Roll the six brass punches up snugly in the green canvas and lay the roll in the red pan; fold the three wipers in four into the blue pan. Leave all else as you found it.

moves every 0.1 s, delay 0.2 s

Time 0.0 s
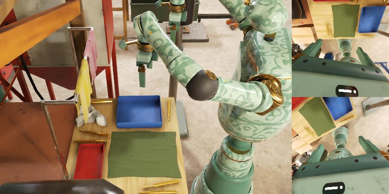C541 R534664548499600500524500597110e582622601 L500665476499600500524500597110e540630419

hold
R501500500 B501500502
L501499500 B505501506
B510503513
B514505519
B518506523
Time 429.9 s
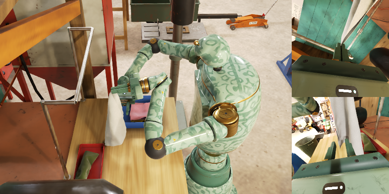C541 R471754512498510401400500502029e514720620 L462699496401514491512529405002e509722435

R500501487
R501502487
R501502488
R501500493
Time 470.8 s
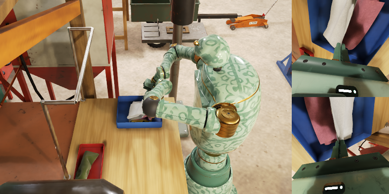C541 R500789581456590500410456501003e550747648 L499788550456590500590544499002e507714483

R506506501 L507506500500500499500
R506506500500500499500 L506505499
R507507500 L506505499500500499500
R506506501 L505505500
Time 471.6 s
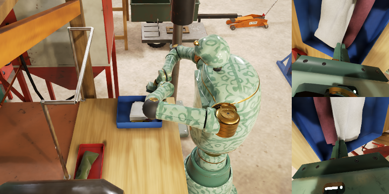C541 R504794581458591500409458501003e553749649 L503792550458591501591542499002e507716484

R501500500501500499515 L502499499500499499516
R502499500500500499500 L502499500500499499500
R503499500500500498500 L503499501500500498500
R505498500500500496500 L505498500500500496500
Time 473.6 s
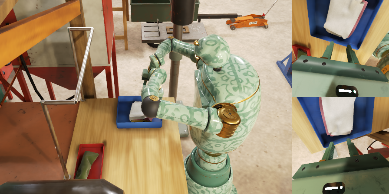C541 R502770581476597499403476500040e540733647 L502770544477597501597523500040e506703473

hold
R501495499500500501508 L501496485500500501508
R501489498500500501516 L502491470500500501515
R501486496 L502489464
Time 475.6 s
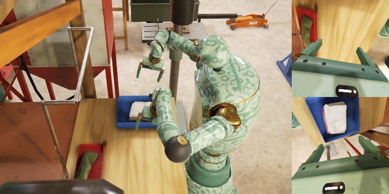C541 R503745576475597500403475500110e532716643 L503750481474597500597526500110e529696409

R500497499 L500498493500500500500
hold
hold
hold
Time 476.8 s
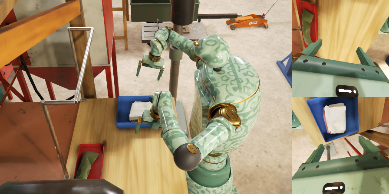C541 R503743576475597500403475500110e532714643 L503748475474597500597526500110e534697405

hold
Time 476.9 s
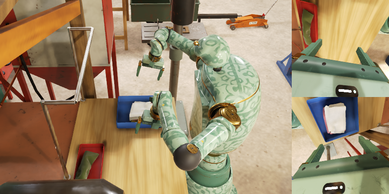C541 R503743576475597500403475500110e532714643 L503748475474597500597526500110e534697405

hold
hold
hold
hold
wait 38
done
